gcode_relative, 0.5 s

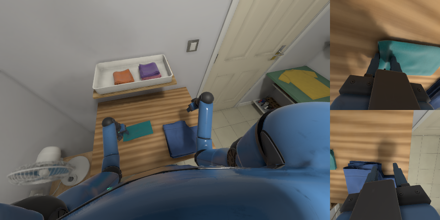R 490 -326 943, 34 6 -94, 18 -98 0, 45. L 498 211 777, 1 -17 -99, 7 -98 17, 34. Base. Camera 98 -18 1629, 53 -14 -84, -26 -97 0

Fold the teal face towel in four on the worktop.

T2 G91 G1 X0.3 Y-5.9 Z-0.8 A0.1 B0.1 C0.0 S26.6
